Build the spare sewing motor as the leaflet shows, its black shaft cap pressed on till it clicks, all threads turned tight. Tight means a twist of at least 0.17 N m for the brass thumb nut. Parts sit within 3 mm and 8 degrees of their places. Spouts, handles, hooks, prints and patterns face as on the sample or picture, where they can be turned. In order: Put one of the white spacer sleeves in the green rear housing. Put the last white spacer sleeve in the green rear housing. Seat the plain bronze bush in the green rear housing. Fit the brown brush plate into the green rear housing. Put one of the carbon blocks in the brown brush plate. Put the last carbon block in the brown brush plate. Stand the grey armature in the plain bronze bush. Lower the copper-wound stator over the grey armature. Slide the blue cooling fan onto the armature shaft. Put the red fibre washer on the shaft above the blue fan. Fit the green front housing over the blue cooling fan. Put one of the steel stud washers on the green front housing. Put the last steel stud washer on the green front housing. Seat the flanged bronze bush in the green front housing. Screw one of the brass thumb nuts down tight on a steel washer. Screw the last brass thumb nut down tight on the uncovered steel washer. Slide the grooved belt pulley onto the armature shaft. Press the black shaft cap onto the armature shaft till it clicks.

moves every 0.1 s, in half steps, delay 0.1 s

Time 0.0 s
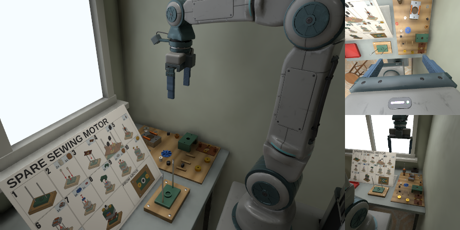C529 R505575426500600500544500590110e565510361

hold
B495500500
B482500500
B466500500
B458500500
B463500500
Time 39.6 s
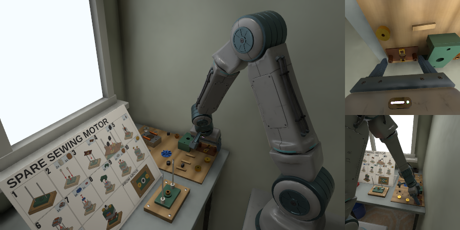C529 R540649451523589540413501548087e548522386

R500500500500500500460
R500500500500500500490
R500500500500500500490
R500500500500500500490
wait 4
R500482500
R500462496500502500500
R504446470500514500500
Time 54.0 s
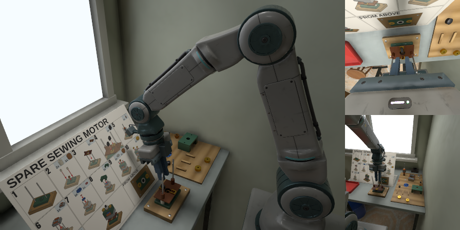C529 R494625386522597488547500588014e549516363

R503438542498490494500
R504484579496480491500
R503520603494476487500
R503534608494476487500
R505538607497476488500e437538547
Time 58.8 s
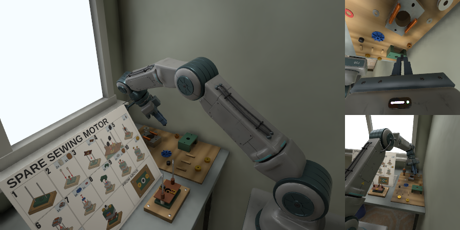C529 R493624460560580504494500600007e517550397

R482438399497524499500
R492456390500526500500
R497474383500526500500
R502488379500526500500
R504496378497526499500
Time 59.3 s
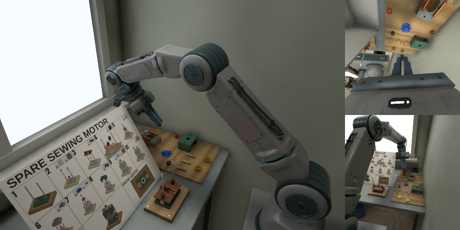C529 R489612432560580490516500599007e521538384

R504500378497526499500
R504502378498526501500
R506504378500526500500
R509508380500524500500
R519530394500520500500
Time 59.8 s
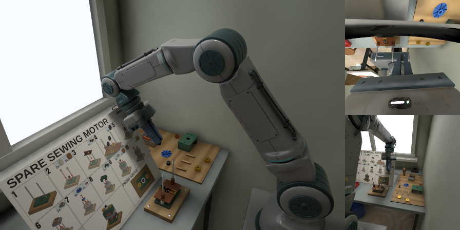C529 R491613401556579477538500593007e527528372

R531556410498516501500
R540580437498510501500
R542588460
R536576478500502500500
R527552486
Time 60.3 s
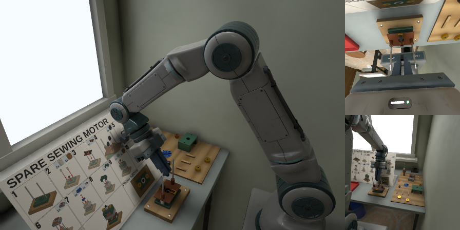C529 R499629383554579471547501588007e528527368

R515526494
hold
hold
hold
hold
R498508501
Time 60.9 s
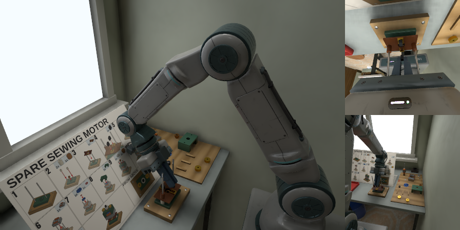C529 R502634381553579471547501588007e528527368

R498518501500498500500
R499522503
R499518503
R500514500
R500512500
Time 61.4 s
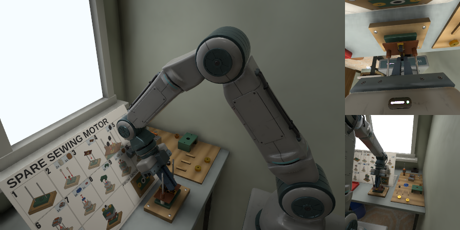C529 R502639382554579471546501589007e525529369

R502510499
R504510498
hold
hold
hold
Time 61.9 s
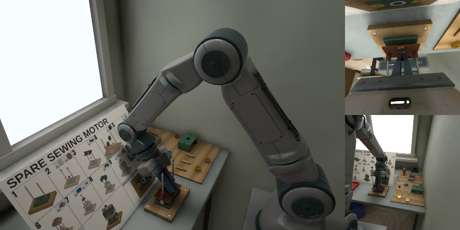C529 R502640381554579471546501589007e525530370

hold
R500500500500500500510
R500500500500500500507
hold
hold
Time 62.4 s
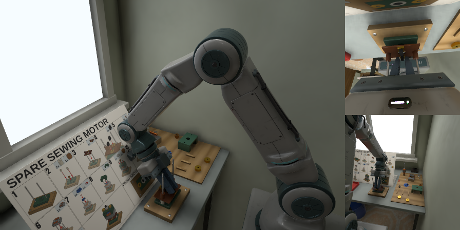C529 R502640381554579471546501589014e525530370

hold
hold
R500480500
R500456500
R501428502
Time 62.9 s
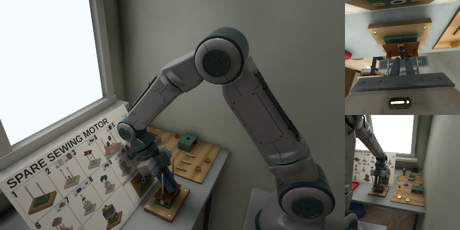C529 R502636381554579471546501589014e527528369

R503408501
R501394502
R501394506
R507420536502500504500
R512450573504500509500
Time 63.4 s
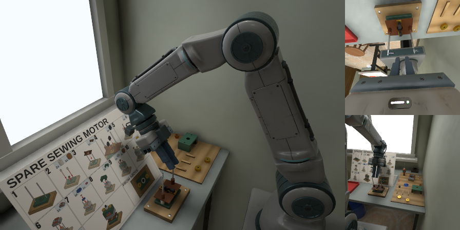C529 R502613384553580472546501589014e539520366

R509478601507500512500
R499494607508500514506
R478502605510500518500
R460504604511500521500
R445504600512500523500
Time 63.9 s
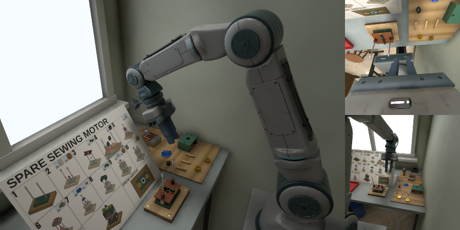C529 R500610411540589478546501589020e539522373

R437504597512500523500
R435502596512500523500
R435502596512500523500e465532535
R435504596512500523500
R431504593514500522500
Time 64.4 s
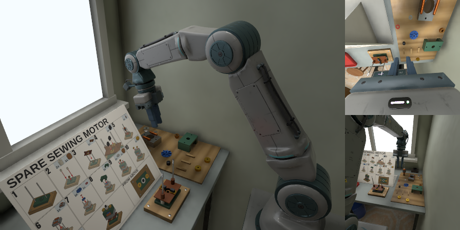C529 R484611436522597488546501589020e531530383

R424508585513500525500
R414512572512500523500
R404518550511500521500
R402522530510500518500
R418520512506500515500
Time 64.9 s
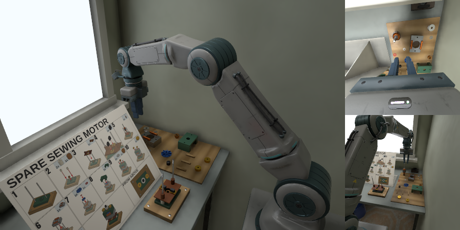C529 R465613452505600497546500589020e524539391

R443516503504500509500
R471508499502500506500
hold
R499500498501500502500
hold
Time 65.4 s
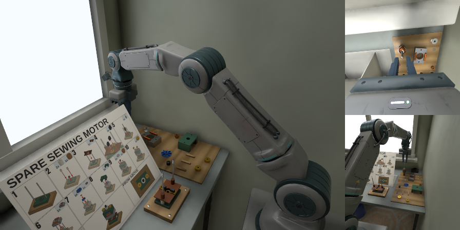C529 R455616453500600500546500589020e519545393

hold
R499510498
R499522498
R500528500
R500526500
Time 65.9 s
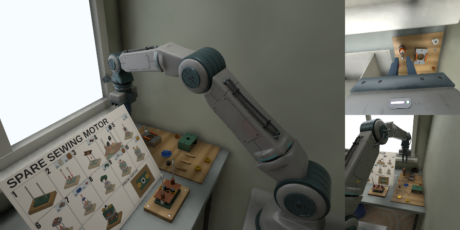C529 R455619453500600500546500589020e519545393

R500524500
R500526500
R500526500
R500524500
R500524500
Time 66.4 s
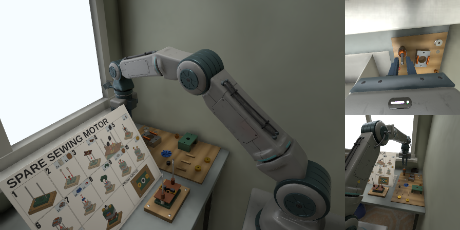C529 R455626453500600500546500589020e518547394

R500522500
R500514500
hold
hold
R500498500500500500480
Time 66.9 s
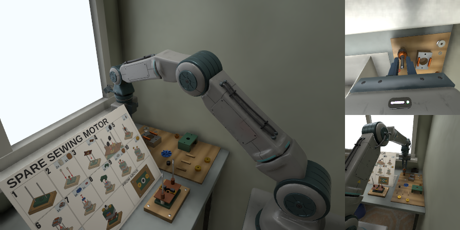C529 R455629453500600500546501589020e517548394

hold
hold
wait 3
R500480500
R502458499
R508430494
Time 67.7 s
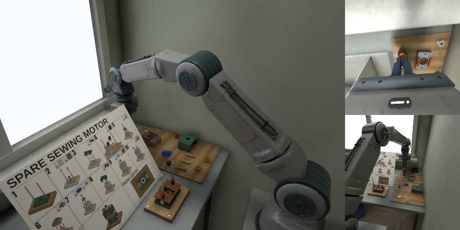C529 R455627453500600499546501589007e518547394

R520414487
R535406476
R550408465
R559410459
R560410457
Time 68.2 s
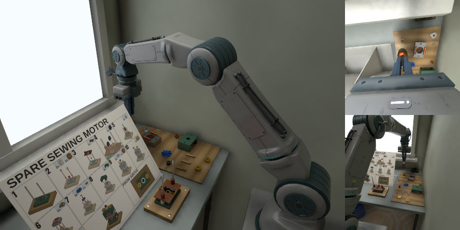C529 R463605447499600500546500589007e528533386

R560412457
R561414454
R563426444
R565440433
R563462418
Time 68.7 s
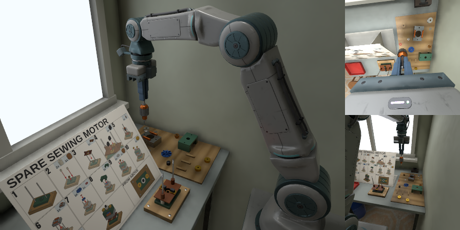C529 R478585434499600500546500589007e546519373

R561480410
R562494406
R562496406
R561498404
R559498405
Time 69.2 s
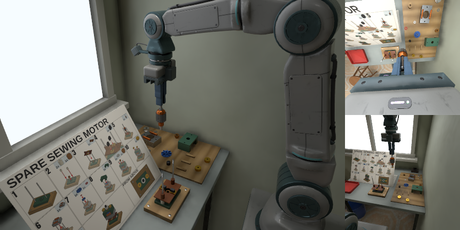C529 R494581411499600500546500589007e568511359

R561498404
R557500405
R548518409
R532540418
R500568450
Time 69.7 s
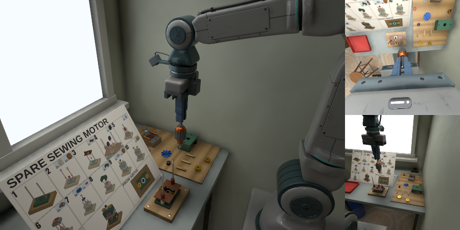C529 R507582389499600500546500589007e586510351

R469586483
R450596506
R450590511
R463570510
R473550507
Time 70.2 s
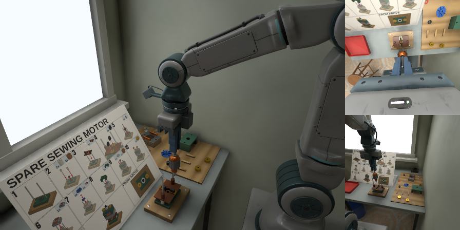C529 R500606383500600500546500589007e573510354

R486524504
hold
R500498500
hold
R500502500
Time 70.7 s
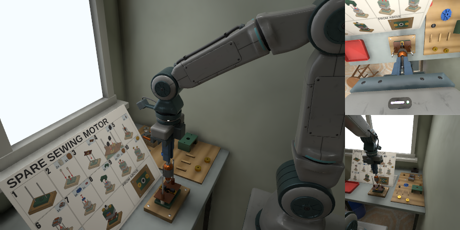C529 R497611384500600500546500589007e570511355

R500512500
R500526500
R500536500
R500538500
R502530499
